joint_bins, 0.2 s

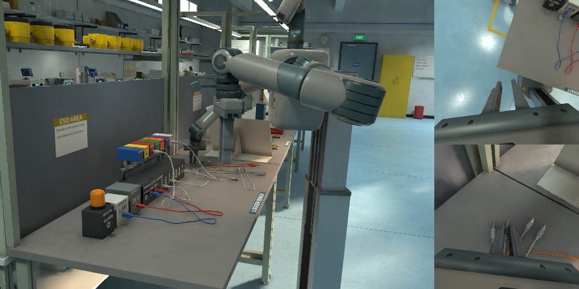R joints 54 73 -99 84 40 -58 124, 458 -751 818, 9 -56 -82, -99 -15 0, 13. L joints 128 99 -116 134 -86 102 -132, 334 496 1149, 0 0 -100, 20 -98 0, 27. Torso joints 852. Base. Camera 392 1532 1405, -3 -98 -21, -100 3 4

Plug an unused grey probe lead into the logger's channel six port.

133 135 131 141 129 118 125 0 128 128 128 128 128 128 128 53 128 128 128 128
